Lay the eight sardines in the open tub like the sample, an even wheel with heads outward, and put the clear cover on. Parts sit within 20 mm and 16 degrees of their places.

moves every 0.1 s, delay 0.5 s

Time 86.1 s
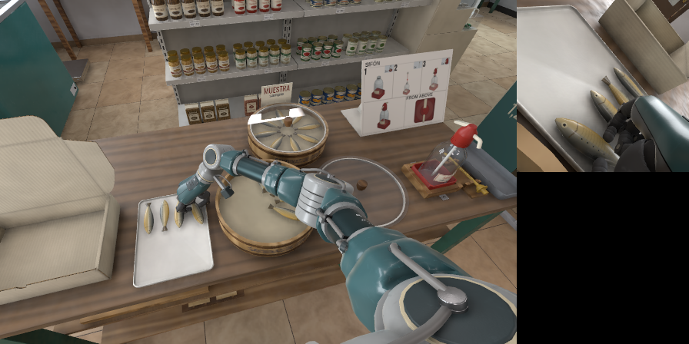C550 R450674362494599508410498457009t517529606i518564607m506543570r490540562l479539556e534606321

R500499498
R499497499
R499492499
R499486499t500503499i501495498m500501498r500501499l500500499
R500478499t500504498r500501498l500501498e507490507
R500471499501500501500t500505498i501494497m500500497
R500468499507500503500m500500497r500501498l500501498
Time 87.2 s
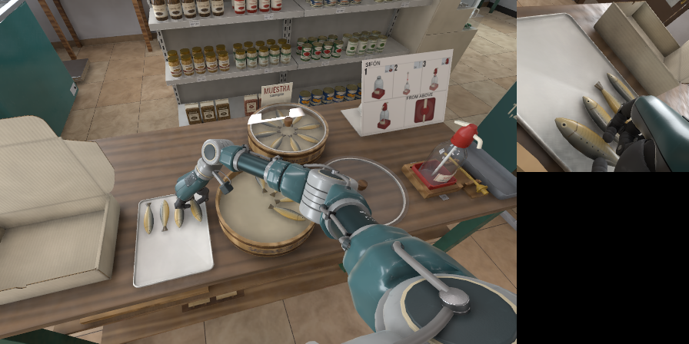C550 R450667362493599508410498457010t517529606i518564608m506544566r490542559l478541553e537604322

R502479497518502508500
R510475495517502507500
R520472491515503506500
R535478487509504504500
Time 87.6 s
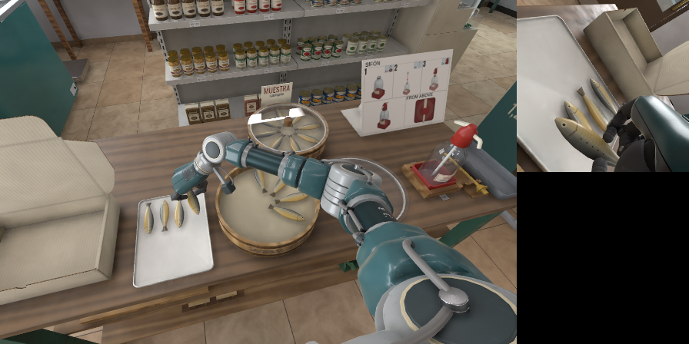C550 R450656362485595526410498457010t517529606i518564608m506544564r490542557l478541552e547601323

R547487483503504501500
R554495482500504500500
R555499481500504499500
R555501481500505499500
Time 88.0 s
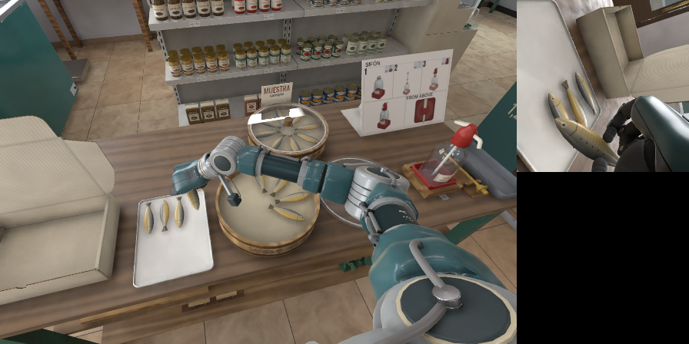C550 R452647362478586546409498460010t517529606i518564608m506545563r490543556l478541551e559601320

R555500480500505499500
R555500480500505499500
R555500481499504499500
R552504482496504498500
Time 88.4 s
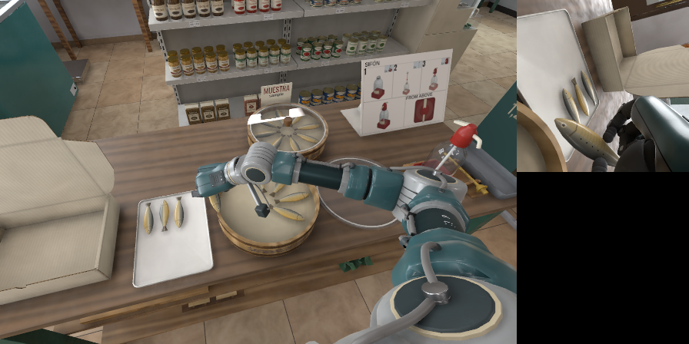C550 R472641356478581555406498465010t517529607i518564608m506545563r490543556l478541551e578596315

R547509484493504497500
R531522488494503498500
R514532493496502499500
R503536495498501499500
